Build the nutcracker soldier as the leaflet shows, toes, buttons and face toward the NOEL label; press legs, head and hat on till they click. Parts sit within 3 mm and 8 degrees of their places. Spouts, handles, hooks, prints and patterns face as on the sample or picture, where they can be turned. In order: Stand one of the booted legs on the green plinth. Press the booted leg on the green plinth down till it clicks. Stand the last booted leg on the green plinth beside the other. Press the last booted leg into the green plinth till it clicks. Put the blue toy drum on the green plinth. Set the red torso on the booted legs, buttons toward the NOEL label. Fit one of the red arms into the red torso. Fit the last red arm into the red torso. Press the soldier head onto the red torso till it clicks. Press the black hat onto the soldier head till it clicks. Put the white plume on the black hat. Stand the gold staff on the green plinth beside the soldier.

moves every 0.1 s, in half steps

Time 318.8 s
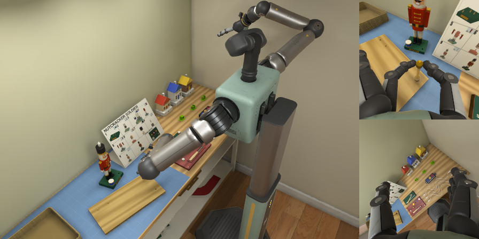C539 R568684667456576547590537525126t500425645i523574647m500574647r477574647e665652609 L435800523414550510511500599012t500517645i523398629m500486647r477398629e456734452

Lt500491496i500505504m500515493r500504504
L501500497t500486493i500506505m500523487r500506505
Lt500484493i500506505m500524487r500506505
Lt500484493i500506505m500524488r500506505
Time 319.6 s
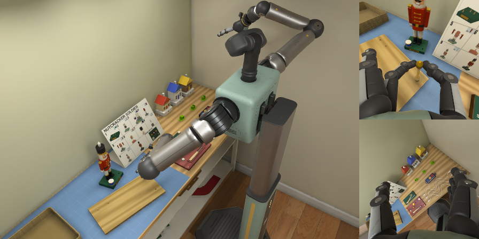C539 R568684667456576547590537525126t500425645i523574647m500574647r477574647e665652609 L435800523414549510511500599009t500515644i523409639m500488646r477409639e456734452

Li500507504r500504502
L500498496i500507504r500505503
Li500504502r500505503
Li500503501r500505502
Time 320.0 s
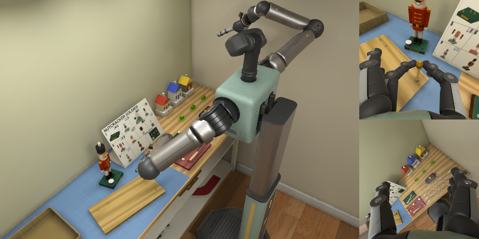C539 R568684667456576547590537525126t500425645i523574647m500574647r477574647e665652609 L435800523414550510511500599010t500516645i523418643m500488646r477415642e456734452

hold
Li500503501r500502501
L500496500i500503501r500504502
L500484500
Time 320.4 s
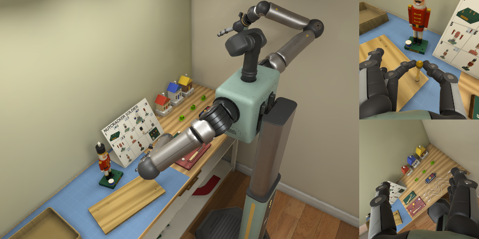C539 R568684667456576547590537524126t500425645i523574647m500574647r477574647e665652609 L434799523414550510511500599010t500516645i523421645m500488647r477420644e456734452

L501468497
L500452496
L493442499
L464448506
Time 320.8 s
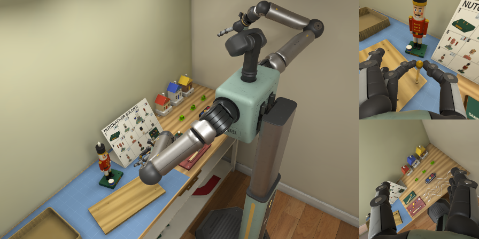C539 R568683667456576547590537525126t500425645i523574647m500574647r477574647e665652609 L433789523414550509511500599010t500516645i523422645m500488647r477422645e458734445

L432458513
L414464518
L409468520502500499500
L423474517
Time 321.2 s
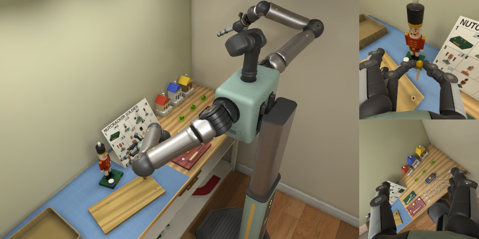C539 R567684667456576547590537524126t500425645i523574647m500574647r477574647e665652609 L415782528414550510511499599010t500516645i523422645m500488647r477422645e452725448

L434478512t500492497m500513495e453408537
L440484507t500491496m500514494e464406523
L435494501t500490496m500515494e476410514
L431508496t500488495m500517492e485428511
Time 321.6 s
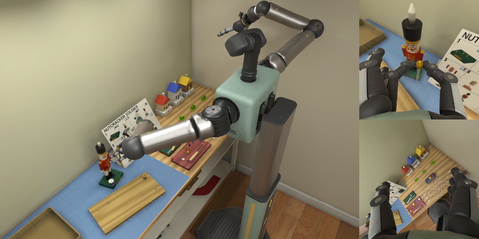C539 R568683667456576547590537525126t500425645i523574647m500574647r477574647e665652609 L401780529414549509510500599009t500515644i523422645m500488646r477422645e444705454

L440524492t500487495m500520491
L459542485t500486494m500522489
L475546482t500484493m500525488
L487536484
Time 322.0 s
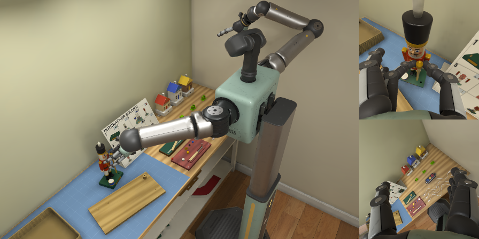C539 R567684667456576547590537525126t500425645i523574647m500574647r477574647e665652609 L392789527414550509511500599009t500515644i523422645m500488646r477422645e442698458

L495520489t500486494m500522489
L501508493t500491497i500501501m500514494r500501500
Lt500493498m500511496
hold
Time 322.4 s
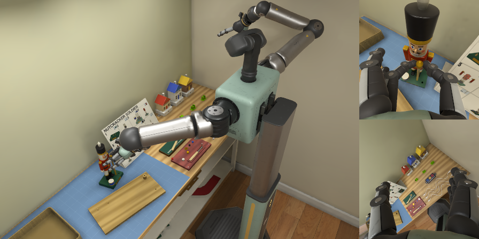C539 R568683667456576547590537525126t500425645i523574647m500574647r477574647e665652609 L391791526414550509511500599010t500516645i523423646m500488647r477423645e442697459

Lt500493497
L502502506
L506506515
L511508521
L513510525
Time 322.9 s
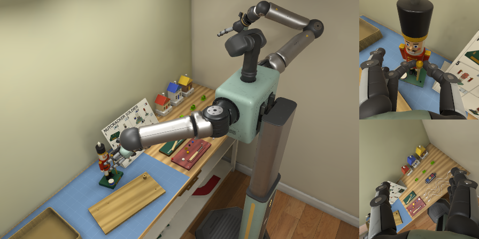C539 R568683667456576547590537525126t500425645i523574647m500574647r477574647e665652609 L392792528414550509511500599010t500516645i523423646m500488647r477423645e442699461

L512510523
L506510510
L503508501
L501508497
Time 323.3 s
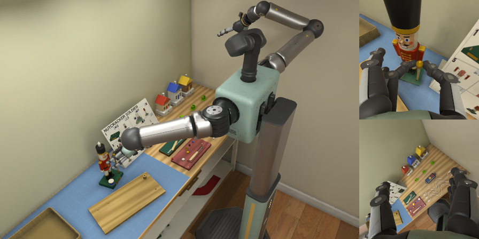C539 R568684667456576547590537524126t500425645i523574647m500574647r477574647e665652609 L394795532414550509511500599010t500516645i523423646m500488647r477423645e442702464

L501508497
L501508497
L501508497t500492497i500499499m500512495r500499500
Lt500490496m500515493
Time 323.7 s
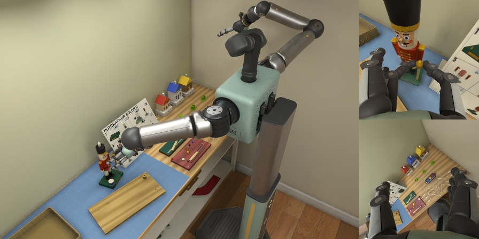C539 R568683667456576547590537525126t500425645i523574647m500574647r477574647e665652609 L394796532414549509511500599010t500515644i523423646m500488647r477423645e442703465

Lt500489496m500518492
Lt500487495m500520491
Lt500485494m500522489
L500502496t500484493m500524488
L500494496
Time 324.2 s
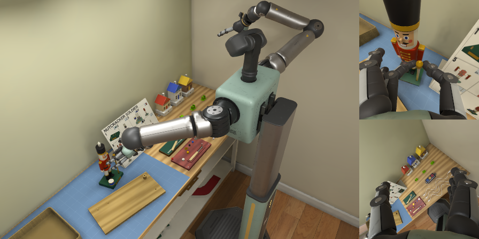C539 R568684667456576547590537525126t500425645i523574647m500574647r477574647e665652609 L394796532414550509511500599009t500515644i523422645m500488646r477422645e442703465

L501490497
L501490497t500486494i500501500m500522489
Lt500491497i500501501m500514494r500501500
Lt500494498m500511496
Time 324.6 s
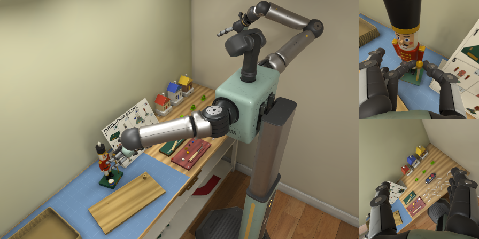C539 R567684667456576547590537525126t500425645i523574647m500574647r477574647e665652609 L394795532414550509511500599009t500515644i523423645m500488646r477422645e442702464

hold
Lt500493497
L501502497
L501504497501500502500
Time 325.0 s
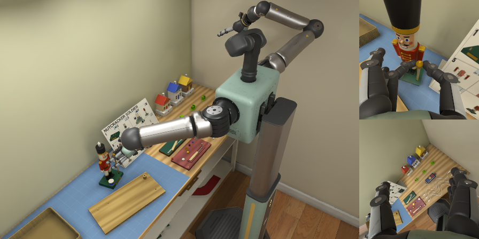C539 R568684667456576547590537524126t500425645i523574647m500574647r477574647e665652609 L394795532414550509511500599010t500515645i523423646m500488647r477423645e442702464

L502506499
L502506499
L501508497
L501508497t500492497i500499499m500513495r500499500
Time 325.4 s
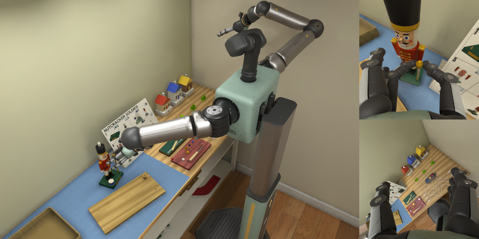C539 R568683667456576547590537524126t500425645i523574647m500574647r477574647e665652609 L394796532413549509510500599010t500515644i523423646m500488647r477423645e442703466

Lt500490496m500515493
Lt500489496m500518492
Lt500487495m500520491
Lt500486494m500522489
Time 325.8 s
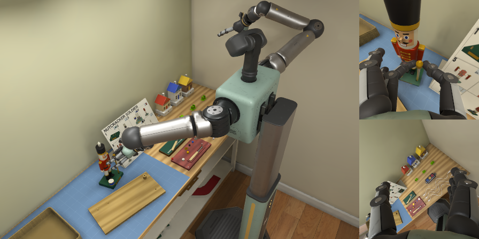C539 R568684667456576547590537524126t500425645i523574647m500574647r477574647e665652609 L394796532413549509510500599009t500515644i523422645m500488646r477422645e442703466

L501502497t500484493m500524487
L502494495
L500490496m500524488
L499490498t500486494i500501500m500521490
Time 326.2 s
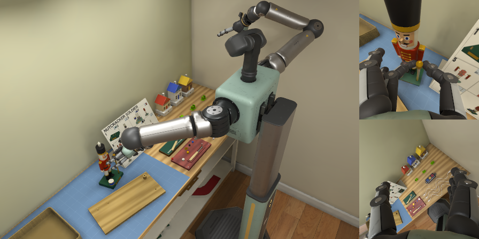C539 R568684667456576547590537525126t500425645i523574647m500574647r477574647e665652609 L394795532413549509511500599009t500515644i523422645m500488646r477422645e442702465

Lt500491497i500501501m500514494r500501500
Lt500494498m500511496
hold
L501500497
